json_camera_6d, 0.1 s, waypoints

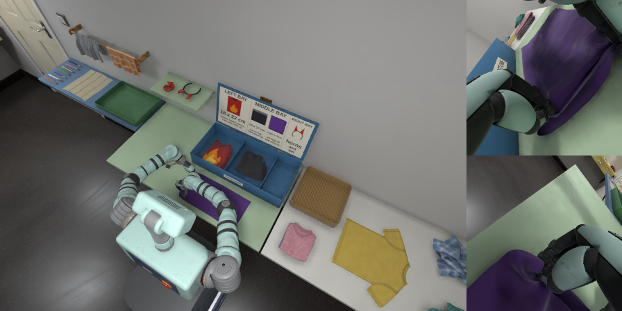R -302 205 1515, 3 57 82, -86 -40 31, 0, tips 10 40 100, 18 44 104, 4 49 104. L -247 121 1572, 18 59 79, -85 -32 43, 0, tips 9 -44 100, 17 -40 103, 4 -51 106. Base. Camera 1385, 1 -56 -83
{"right": {"position": [-0.302, 0.205, 1.515], "rotation": [-0.506, 0.715, -0.482, -0.862, -0.403, 0.307], "gripper": 0.000, "thumb": [0.010, 0.040, 0.100], "index": [0.018, 0.044, 0.104], "middle": [0.004, 0.049, 0.104]}, "left": {"position": [-0.247, 0.121, 1.572], "rotation": [-0.501, 0.745, -0.440, -0.846, -0.316, 0.429], "gripper": 0.000, "thumb": [0.009, -0.044, 0.100], "index": [0.017, -0.040, 0.103], "middle": [0.004, -0.051, 0.106]}, "base": [0.000, 0.000, 0.000]}

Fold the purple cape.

{"right": {"position": [-0.303, 0.206, 1.516], "rotation": [-0.505, 0.715, -0.483, -0.862, -0.402, 0.308], "gripper": 0.000, "thumb": [0.017, 0.059, 0.090], "index": [0.016, 0.029, 0.096], "middle": [0.004, 0.040, 0.100]}, "left": {"position": [-0.247, 0.122, 1.575], "rotation": [-0.503, 0.742, -0.443, -0.849, -0.328, 0.414], "gripper": 0.000, "thumb": [0.016, -0.062, 0.090], "index": [0.017, -0.027, 0.096], "middle": [0.004, -0.038, 0.100]}, "base": [0.001, 0.000, 0.000]}
